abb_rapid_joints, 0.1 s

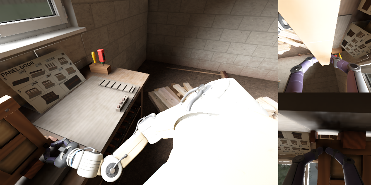R joints 33 13 -86 90 54 -41 -63, 506 -38 95, 93 24 -28, -25 97 0, 5, tips 0 -12 145, 0 10 146. L joints 114 17 -104 73 -40 28 -2, 538 4 349, 25 -67 -70, 96 25 11, 19, tips 0 17 145, 0 -19 145. Torso joints 540. Base. Head -54 40. Camera 69 -69 599, 44 -62 -64, -81 -58 0
T_ROB_R: MoveAbsJ [32.7,12.9,-85.8,90.4,54.5,-41.0,-63.5], vmax, fine, tool0;
T_ROB_R: g_MoveTo 4.8;
T_ROB_R: Set_thumb [0.0,-11.5,145.5];
T_ROB_R: Set_index [0.0,9.9,145.8];
T_ROB_L: MoveAbsJ [114.2,16.8,-103.6,72.6,-40.1,27.6,-2.3], vmax, fine, tool0;
T_ROB_L: g_MoveTo 19.2;
T_ROB_L: Set_thumb [0.0,17.2,144.7];
T_ROB_L: Set_index [0.0,-18.6,145.4];
Set_torso [540.2];
Set_base [0.0,0.0,0.0];
Set_head [-54.3,40.0];

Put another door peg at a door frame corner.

T_ROB_R: MoveAbsJ [32.0,12.9,-86.4,91.5,56.9,-41.2,-65.4], vmax, fine, tool0;
T_ROB_R: g_MoveTo 34.7;
T_ROB_R: Set_thumb [0.0,-25.9,145.5];
T_ROB_R: Set_index [0.0,25.8,146.4];
T_ROB_L: MoveAbsJ [114.3,15.9,-104.1,70.4,-40.2,29.0,-3.1], vmax, fine, tool0;
T_ROB_L: g_MoveTo 4.3;
T_ROB_L: Set_thumb [0.0,-8.4,130.9];
T_ROB_L: Set_index [0.0,21.4,122.3];
Set_head [-54.2,40.0];
